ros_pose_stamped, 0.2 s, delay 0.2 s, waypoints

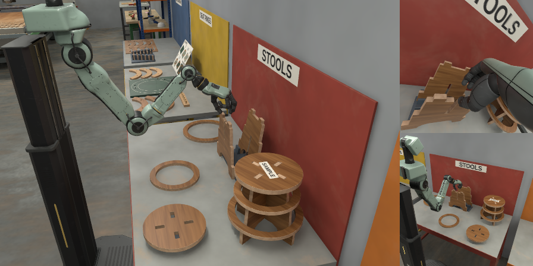R 706 93 321, 23 5 -97, 92 -32 20, 33, tips 20 30 148, 31 82 150, 8 83 150, -13 49 80. Base. Camera 483 -1381 976, 6 88 -46, 100 -8 -2
pose: {position: {x: 0.7064, y: 0.0926, z: 0.3206}, orientation: {x: 0.805, y: 0.581, z: 0.111, w: 0.047}}
gripper: {position: 0.0331}
thumb: {thumb_x: 0.0196, thumb_y: 0.0300, thumb_z: 0.1484}
index: {index_x: 0.0306, index_y: 0.0816, index_z: 0.1498}
middle: {middle_x: 0.0080, middle_y: 0.0829, middle_z: 0.1503}
ring: {ring_x: -0.0135, ring_y: 0.0487, ring_z: 0.0798}
base: {forward: 0.0000, left: 0.0000, turn_left: 0.000}

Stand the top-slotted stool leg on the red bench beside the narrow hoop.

pose: {position: {x: 0.7039, y: 0.1082, z: 0.3149}, orientation: {x: 0.720, y: 0.688, z: 0.075, w: 0.057}}
gripper: {position: 0.0344}
thumb: {thumb_x: 0.0186, thumb_y: 0.0297, thumb_z: 0.1485}
index: {index_x: 0.0306, index_y: 0.0820, index_z: 0.1499}
middle: {middle_x: 0.0080, middle_y: 0.0827, middle_z: 0.1505}
ring: {ring_x: -0.0135, ring_y: 0.0488, ring_z: 0.0803}
